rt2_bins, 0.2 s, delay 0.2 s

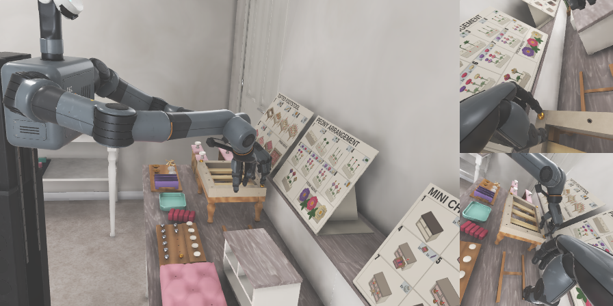R 649 -19 253, -1 0 -100, 23 97 0, 42, tips 17 17 124, 26 76 124, 6 76 125, -13 40 66. L 712 239 179, 7 6 -100, -83 55 -3, 14, tips 17 -27 123, 26 -71 127, 6 -44 75, -13 -40 67. Base. Camera 676 -1238 759, -5 95 -32, 99 8 8

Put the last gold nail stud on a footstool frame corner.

0 128 128 128 128 128 128 143 128 128 128 128 128 128 128 128 128 128 128 128 109 98 122 129 129 124 220 128 128 128 127 129 127 128 128 128 128 128 128 128 128 128
